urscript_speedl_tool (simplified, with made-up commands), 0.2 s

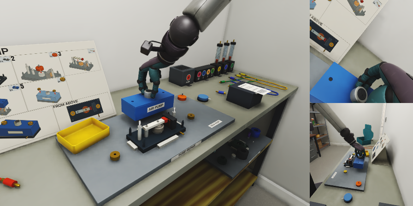R -7 257 595, 0 100 -1, -65 1 76, 25, tips 15 27 124, 24 66 125, 6 67 125, -10 42 56, -22 42 51. Camera 369, 2 45 90, 100 -5 0

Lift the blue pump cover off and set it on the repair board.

speedl(in_tool([-0.006, 0.005, 0.067, 0.00, 0.00, 0.00]), a=5)
rq_move(229)
set_thumb([0.000, 0.000, 0.000])
set_index([0.000, 0.000, 0.000])
set_middle([0.000, 0.000, 0.000])
set_ring([0.000, 0.000, 0.000])
set_little([0.000, 0.000, 0.000])
